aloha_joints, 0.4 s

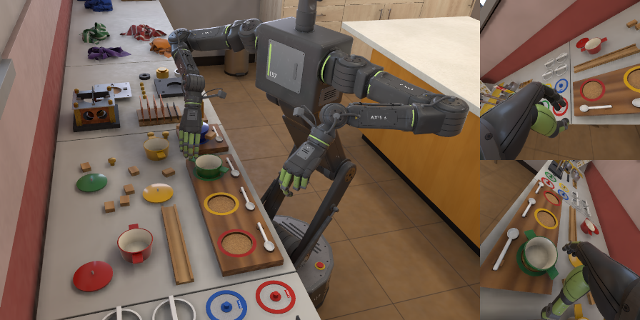R joints 59 64 -84 131 50 -49 25, 357 -153 106, -1 -3 -100, 66 75 -3, 96, tips 15 -22 118, 21 116 119, 4 117 119, -12 117 116, -29 114 95. L joints 89 91 -92 135 61 -63 51, 384 336 230, 0 0 -100, -100 0 0, 23, tips 15 -28 124, 24 -66 126, 6 -65 125, -10 -40 66, -21 -39 59. Torso joints 457. Base. Camera 1114 915 936, -56 -61 -56, -76 65 4
[1.560, 1.594, -1.600, 2.351, 1.058, -1.096, 0.888, 0.24, 0.015, -0.028, 0.124, 0.024, -0.066, 0.126, 0.006, -0.065, 0.125, -0.010, -0.040, 0.066, -0.021, -0.039, 0.059, 1.022, 1.121, -1.475, 2.281, 0.864, -0.854, 0.438, 1.00, 0.015, -0.022, 0.118, 0.021, 0.116, 0.119, 0.004, 0.117, 0.119, -0.012, 0.117, 0.116, -0.029, 0.114, 0.095, 0.457, 0.000, 0.000, 0.000]

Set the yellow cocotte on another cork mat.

[1.560, 1.592, -1.600, 2.350, 1.058, -1.097, 0.888, 0.24, 0.015, -0.027, 0.124, 0.024, -0.066, 0.126, 0.006, -0.065, 0.125, -0.010, -0.040, 0.066, -0.021, -0.040, 0.059, 0.933, 1.346, -1.394, 2.267, 0.751, -0.820, 0.728, 1.00, 0.015, -0.022, 0.118, 0.021, 0.116, 0.119, 0.004, 0.117, 0.119, -0.013, 0.117, 0.115, -0.029, 0.114, 0.095, 0.457, 0.000, 0.000, 0.000]
